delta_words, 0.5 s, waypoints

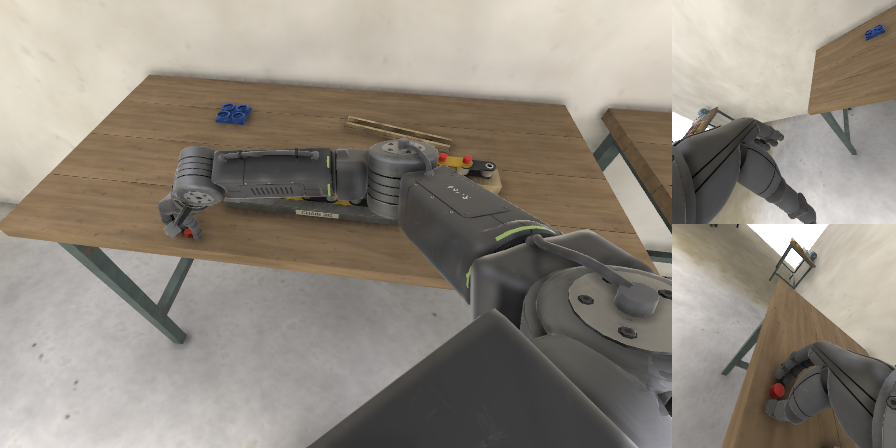R -291 508 388, 0 100 0, -89 0 45, 27, tips 13 19 105, 20 59 105, 6 59 105, -9 33 56, -18 33 50. L -565 220 61, 0 100 0, 54 0 -84, 81, tips 13 10 103, 18 -89 104, 3 -90 105, -11 -90 102, -24 -88 86. Base. Head -33 51. Camera 522, 0 78 62, 100 0 0

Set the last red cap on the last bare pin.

R right 1 down 1 close 11t500506500i500495500m500494500r500500500l500500500 L right 0 tipaway 0 B500500500
